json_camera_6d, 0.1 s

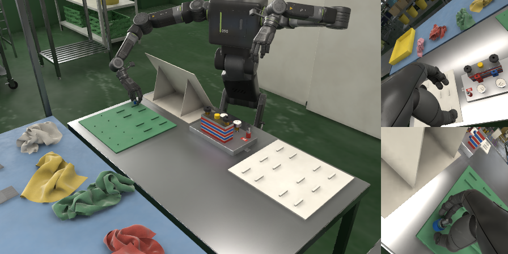R -312 -152 2050, 2 85 52, 79 30 -53, 33, tips 14 23 125, 24 70 125, 6 71 125, -10 41 66, -21 40 59. L 303 -308 1606, 2 85 52, 58 -44 69, 49, tips 15 -15 124, 24 -79 125, 6 -79 125, -10 -40 66, -22 -39 59. Base. Camera 968, -2 -85 -52
{"right": {"position": [-0.312, -0.152, 2.050], "rotation": [0.609, -0.424, 0.670, 0.793, 0.303, -0.528], "gripper": 0.033, "thumb": [0.014, 0.023, 0.125], "index": [0.024, 0.070, 0.125], "middle": [0.006, 0.071, 0.125], "ring": [-0.010, 0.041, 0.066], "little": [-0.021, 0.040, 0.059]}, "left": {"position": [0.303, -0.308, 1.606], "rotation": [-0.817, -0.290, 0.499, 0.576, -0.437, 0.691], "gripper": 0.049, "thumb": [0.015, -0.015, 0.124], "index": [0.024, -0.079, 0.125], "middle": [0.006, -0.079, 0.125], "ring": [-0.010, -0.040, 0.066], "little": [-0.022, -0.039, 0.059]}, "base": [0.000, 0.000, 0.000]}

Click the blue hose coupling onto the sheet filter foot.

{"right": {"position": [-0.312, -0.152, 2.050], "rotation": [0.609, -0.424, 0.670, 0.793, 0.303, -0.528], "gripper": 0.019, "thumb": [0.015, 0.033, 0.125], "index": [0.024, 0.062, 0.125], "middle": [0.006, 0.062, 0.125], "ring": [-0.010, 0.041, 0.065], "little": [-0.021, 0.040, 0.059]}, "left": {"position": [0.303, -0.308, 1.606], "rotation": [-0.817, -0.290, 0.499, 0.576, -0.436, 0.691], "gripper": 0.049, "thumb": [0.015, -0.014, 0.124], "index": [0.024, -0.079, 0.125], "middle": [0.006, -0.080, 0.126], "ring": [-0.010, -0.040, 0.066], "little": [-0.021, -0.039, 0.059]}, "base": [0.000, 0.000, 0.000]}
